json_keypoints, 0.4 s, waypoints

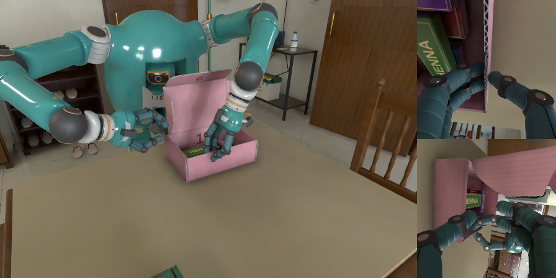R 505 -166 153, -28 88 -38, -14 35 93, 25, tips 0 -22 145, 12 21 147, -12 20 147. L 575 -40 80, -11 -38 -92, 99 -5 -10, 2, tips 0 11 144, 12 -9 146, -12 -9 146. Base. Camera 1155 -372 475, -78 43 -46, 48 88 0
{"right": {"points": [538.4, -272.5, 197.7, 508.3, -174.2, 131.9, 501.9, -158.6, 173.3], "thumb": [0.0, -21.6, 145.1], "index": [11.5, 20.6, 146.8], "middle": [-11.5, 19.9, 147.0]}, "left": {"points": [588.0, 5.7, 189.9, 586.0, -40.2, 78.5, 563.7, -39.1, 80.7], "thumb": [0.0, 10.8, 144.5], "index": [11.5, -8.7, 146.2], "middle": [-11.5, -8.6, 145.5]}, "base": [0.0, 0.0, 0.000]}

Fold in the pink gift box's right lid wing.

{"right": {"points": [600.5, -248.2, 220.3, 564.3, -169.9, 133.9, 547.8, -150.0, 170.5], "index": [11.5, 20.5, 146.7], "middle": [-11.5, 19.6, 146.5]}, "left": {"points": [585.8, 9.9, 213.2, 594.1, -36.5, 100.8, 551.1, -34.3, 105.0], "thumb": [0.0, 20.1, 145.5], "index": [11.5, -19.7, 146.2], "middle": [-11.5, -18.8, 146.5]}, "base": [0.3, 0.0, 0.000]}
